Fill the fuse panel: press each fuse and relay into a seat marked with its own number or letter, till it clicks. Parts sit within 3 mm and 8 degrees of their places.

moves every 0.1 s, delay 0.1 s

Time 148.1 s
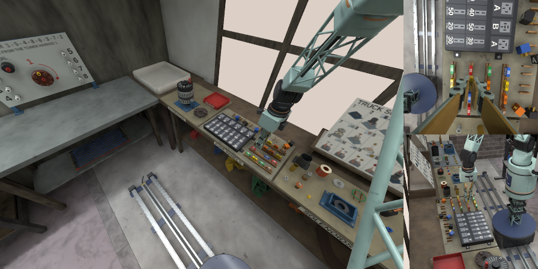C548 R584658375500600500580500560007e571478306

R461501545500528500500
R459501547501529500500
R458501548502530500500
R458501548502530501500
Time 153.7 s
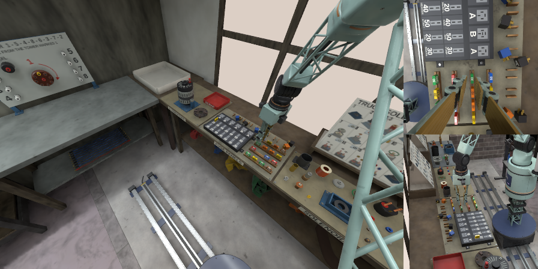C548 R593660385499600501581500559023e574484313

R517511486498490499500
R507509495498496498500
R501505499
R500502500499500499500
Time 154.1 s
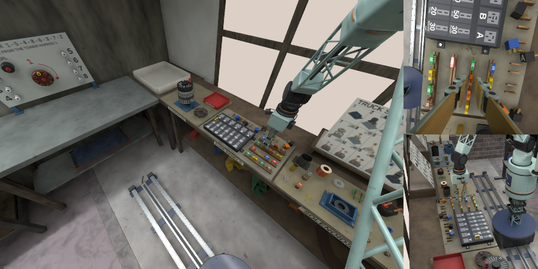C548 R600664380499600501572500570023e580484311

hold
hold
R500504501
R500509501
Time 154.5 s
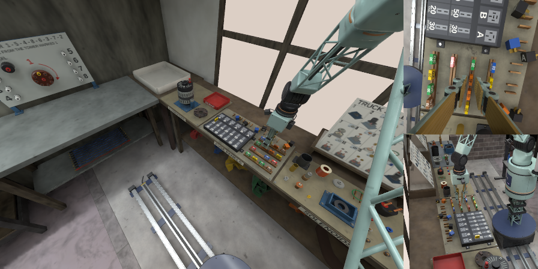C548 R600664380500600500572500569023e580485312

R500513501
R500513500
R500511500
R500507500500500500478
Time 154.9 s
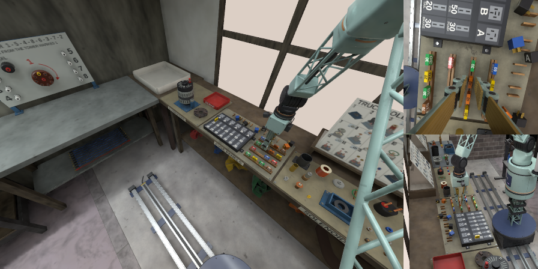C548 R600669380500600500572500569023e580488315

R500503500
hold
hold
hold
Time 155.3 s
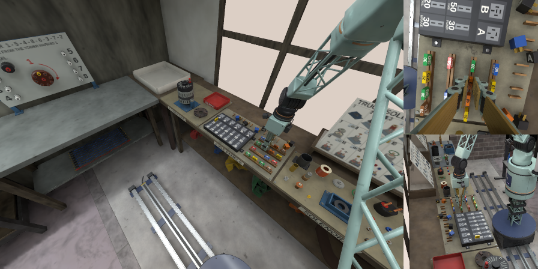C548 R600671380500600500572500569009e581489316

hold
hold
hold
R500499500
R500494500
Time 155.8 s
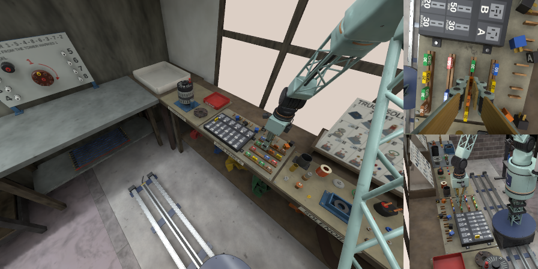C548 R600671380500600500572500569007e581489316

R500488500
R500481500
R500477500
R497476501500501500500
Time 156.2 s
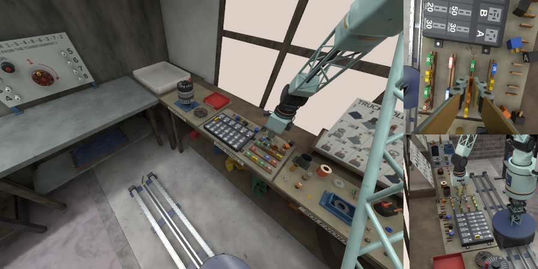C548 R600666380500600500572500569007e580486313

R493480504500504500500
R482488511499510500500
R471495519499516500500
R459500525499522500500
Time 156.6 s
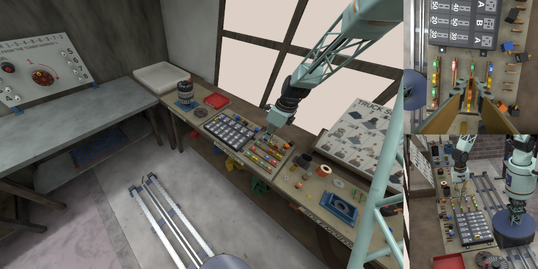C548 R596657382500600500577500564007e576482310

R452501529501526500500
R448500531501527500500
R447500532501528501500
R447501532501529501500
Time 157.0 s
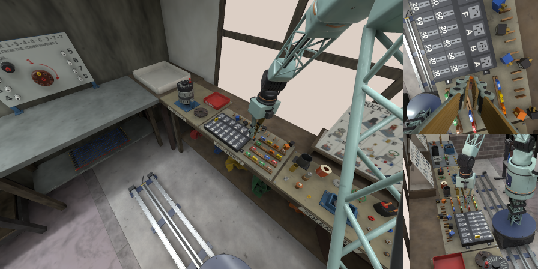C548 R574657396501600499596499527007e560487318

R447501532502529501500
R447500532502528501500
R448500532502528502500
R448501532502529502500
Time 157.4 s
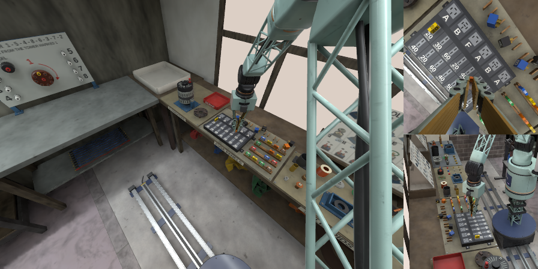C548 R554657408502600499599498489007e550491323

R447501532502529502500
R448501531501528501500
R451502530501526501500
R460507525502522501500
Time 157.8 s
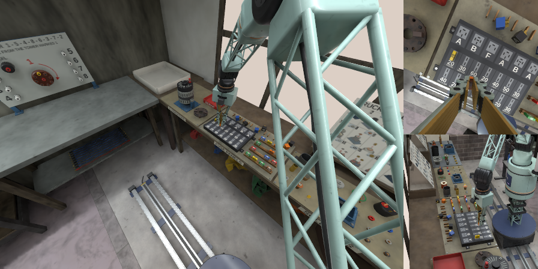C548 R531657421501600499586498449007e537500330

R470511520502517501500
R483511511502510502500
R493509505
hold
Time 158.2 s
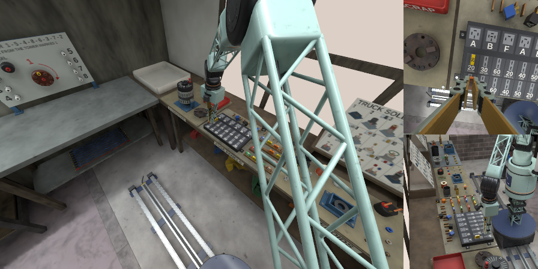C548 R517661429501600498570498429007e529508335

R501502500501500501500
hold
hold
R501501500
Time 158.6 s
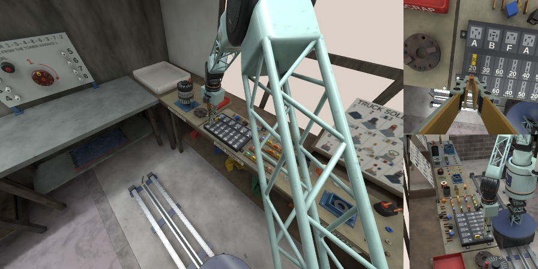C548 R517662430500600500570500428007e530508335

R501503500
R501507499
R500509499
R500510500
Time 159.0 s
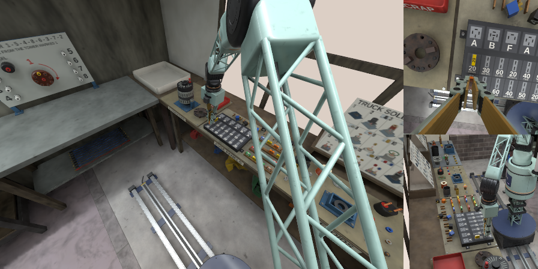C548 R517664430500600500570500428007e530509336

R500511500
R500513500
R500513500
R500514500
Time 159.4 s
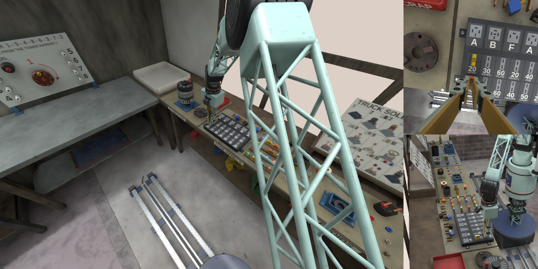C548 R517666430500600500570500428007e530510337

hold
hold
R500505500
R500501500500500500515
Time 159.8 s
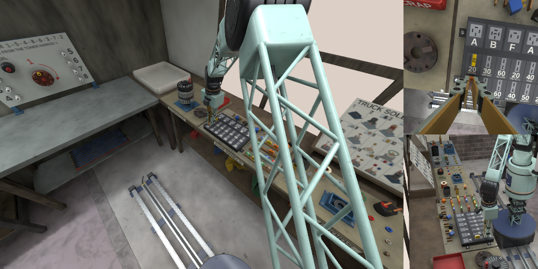C548 R517667430500600500570500428007e529511337

R500500500
hold
R500499500
R500498500
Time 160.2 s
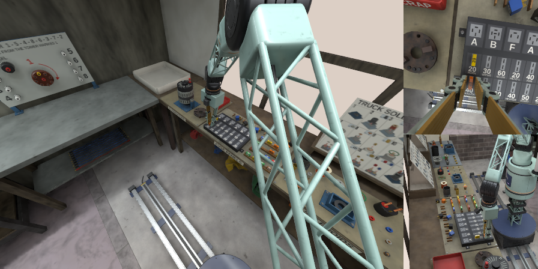C548 R517667430500600500570500428023e529511336

R500494500
R501490500
R504485498500498500500
R509483495500495500500
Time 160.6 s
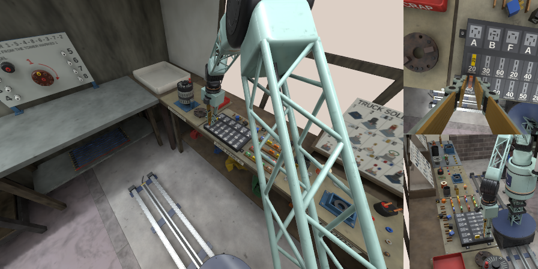C548 R518663429500600500570500429023e530508335

R521487488500487500500
R533494481500480500500
R544498476499474500500
R550499472499470500500
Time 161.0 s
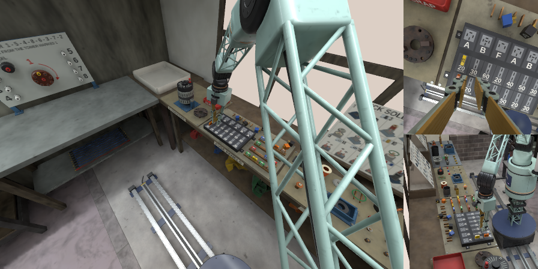C548 R528659424500600501584501446023e535502331

R554500470499468500500
R555500469499467499500
R554499469499467499500
R554500469499467499500
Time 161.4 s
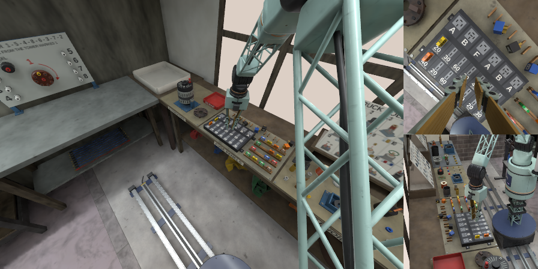C548 R554659409499600501600501497023e552492323

R555500469499467498500
R555500470499468498500
R553500471498468498500
R550502472498470498500
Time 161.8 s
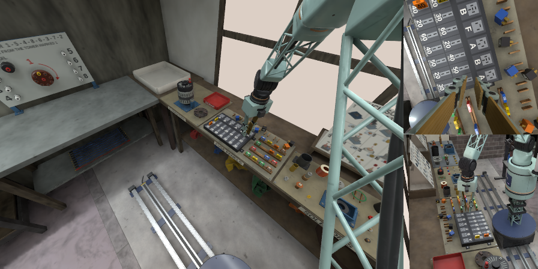C548 R575659398499600502592500539023e562488318

R542507476499475499500
R533510482499481499500
R519510490499489498500
R507509496499495498500
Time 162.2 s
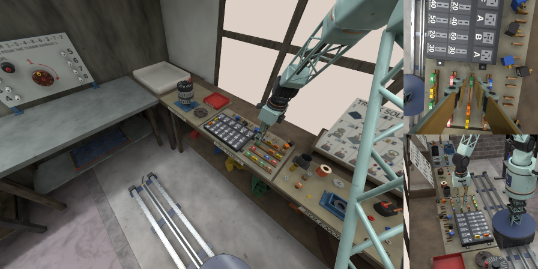C548 R591662388498600501573500568023e574486315

hold
R500502501
hold
hold
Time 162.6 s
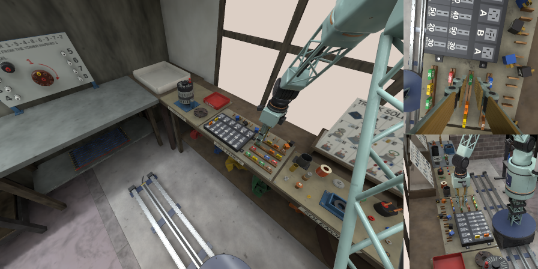C548 R592664388500600500572500570023e575487316

R499506500
R498510500
R499514500
R500513500
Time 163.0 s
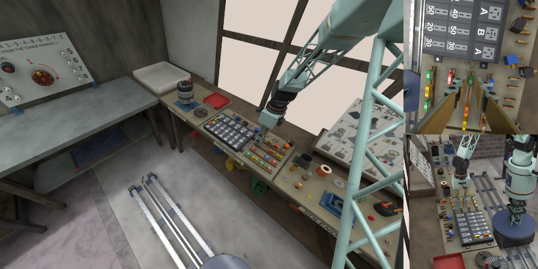C548 R592667388500600500572500570023e575488317

R500511500
R500507500500500500478
R500503500
hold
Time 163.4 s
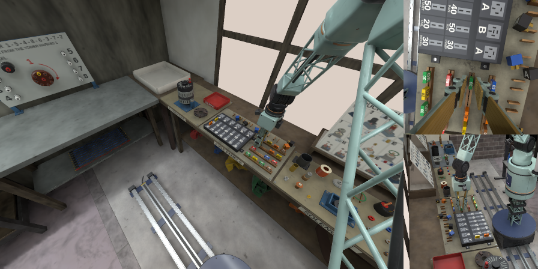C548 R592671388500600500572500570023e575491319

hold
hold
hold
R500499500
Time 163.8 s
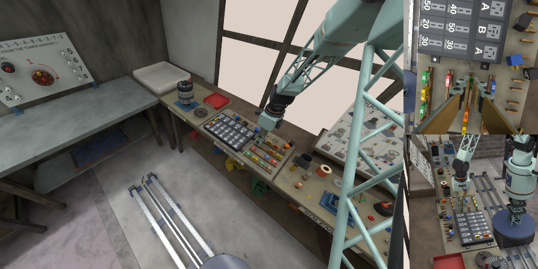C548 R592671388500600500572500570007e575491319

R500495500
R500489500
R499482500
R498478501500501500500
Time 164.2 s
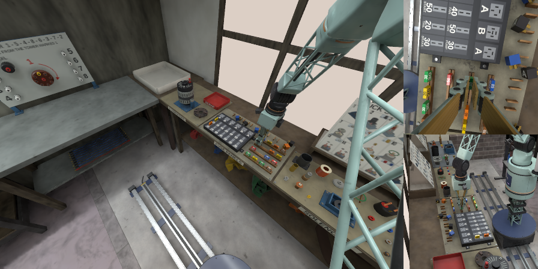C548 R592668388500600500572500570007e575490318

R491480506499507500500
R483486514499514500500
R472494523499522500500
R464498529500528500500
